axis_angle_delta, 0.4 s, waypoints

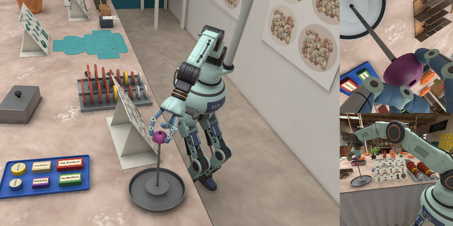R 415 -673 289, 21 -59 -78, 27 -73 62, 53, tips 0 28 102, 34 16 152, -33 17 152. Base. Camera 1196 -1258 1060, -65 51 -56, 58 81 6

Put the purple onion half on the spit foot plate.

position: -0.1 0.0 -1.0; gripper: 3.7; thumb: 0.0 0.0 0.0; index: -0.9 -0.1 -0.1; middle: 1.0 -0.2 -0.2
